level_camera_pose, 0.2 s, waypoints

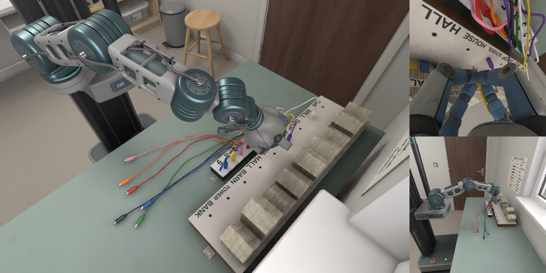R 175 547 392, 55 81 22, 61 -56 55, 7, tips 0 -10 154, 9 0 153, 0 15 157, -14 0 156. Camera 1404, -4 80 60, 100 5 0
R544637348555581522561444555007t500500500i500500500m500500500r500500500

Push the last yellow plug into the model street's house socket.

R544641348555581521561443555000t500512493i483500489m500474484r525500485
